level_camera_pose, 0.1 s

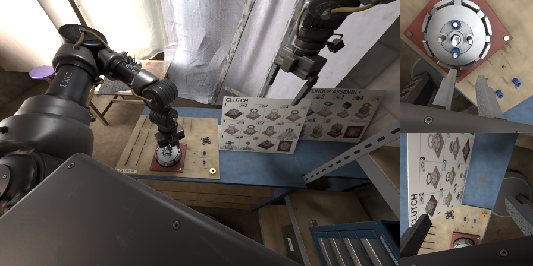R 280 268 392, 0 100 0, 36 0 -93, 110. L -121 529 324, 0 100 0, 86 0 51, 29. Base. Head 24 52. Camera 670, 0 79 62, 100 0 0
R570567348500600500536500407110 L470632331500600500586500551029 B500500500 E500500

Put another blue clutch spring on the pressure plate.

L478634330500600500597500523029
